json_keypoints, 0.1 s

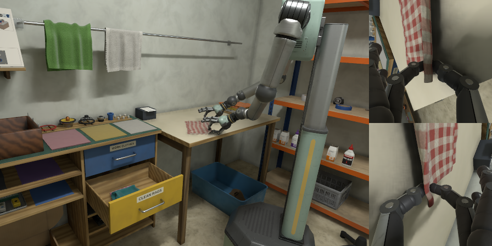R 572 -265 789, 71 34 -62, 56 25 79, 0, tips 0 -13 144, 23 78 145, 0 5 145, -23 78 145. L 463 -37 787, 79 -2 -61, -60 -13 -79, 0, tips 0 10 144, 23 -80 144, 0 -7 146, -23 -80 144. Base. Camera 50 1447 1286, 36 -89 -29, -92 -39 6
{"right": {"points": [486.9, -305.0, 863.6, 566.6, -267.2, 781.6, 577.9, -262.2, 797.3], "thumb": [0.0, -12.5, 143.9], "index": [23.0, 77.6, 145.3], "middle": [0.0, 5.0, 144.6], "ring": [-23.0, 77.6, 144.7]}, "left": {"points": [367.9, -34.8, 859.5, 457.1, -38.7, 778.8, 469.2, -36.1, 794.5], "thumb": [0.0, 10.3, 144.4], "index": [23.0, -80.3, 144.1], "middle": [0.0, -7.5, 145.9], "ring": [-23.0, -80.2, 144.1]}, "base": [0.0, 0.0, 0.000]}

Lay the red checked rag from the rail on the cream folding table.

{"right": {"points": [487.3, -304.8, 864.9, 566.9, -267.1, 782.7, 578.4, -261.9, 798.8], "thumb": [0.0, -2.4, 139.7], "index": [23.0, 77.5, 145.4], "middle": [0.0, -7.5, 138.6], "ring": [-23.0, 77.6, 144.6]}, "left": {"points": [368.3, -35.2, 860.7, 457.6, -39.1, 779.9, 469.7, -36.5, 795.7], "thumb": [0.0, 7.3, 142.9], "index": [23.0, -86.2, 141.1], "middle": [0.0, -2.5, 143.9], "ring": [-23.0, -86.2, 141.1]}, "base": [-0.1, 0.1, 0.000]}
